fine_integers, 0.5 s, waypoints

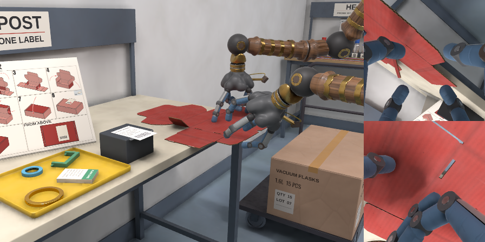R 617 -93 865, 0 -6 -100, 23 97 -6, 174, tips 0 -66 177, -25 0 112, -4 128 170, 17 0 147. L 463 195 898, 74 -11 -67, -66 10 -75, 80, tips 0 50 179, 50 0 179, 0 -50 179, -50 0 179. Base. Camera -36 1197 1264, 56 -78 -29, -81 -59 0
61681,-9341,86520,3583,31137,-969,17438,0,-6642,17737,-2527,1,11201,-404,12756,16958,1656,2,14659,46271,19469,89840,-16105,18664,-8363,8008,0,4977,17889,4976,2,17873,0,-4991,17903,-4963,-40,17878,0,0,0

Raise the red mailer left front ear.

61515,-9494,85591,3667,31202,-1656,15931,0,-6615,17771,-2575,1,11330,-540,11466,17629,2032,2,14202,51259,19240,87689,-16087,18701,-8260,8022,0,5023,17885,4983,0,17867,0,-4997,17898,-4972,-42,17873,-1,1,3
